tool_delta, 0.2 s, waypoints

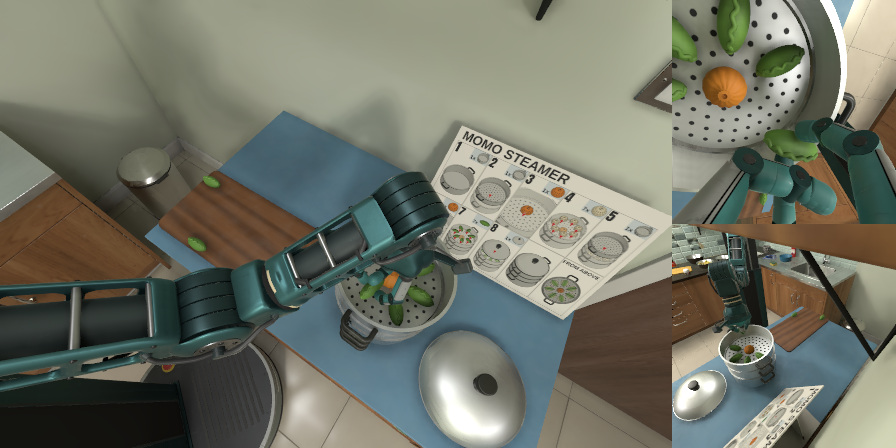R 79 517 173, -23 95 -19, -73 -30 -62, 31, tips 0 30 107, 17 10 152, -18 10 153. Base. Camera 739, 1 87 49, 100 -1 0

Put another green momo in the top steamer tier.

R500489534501500500485t500500499i493496497m506496498 B500500500
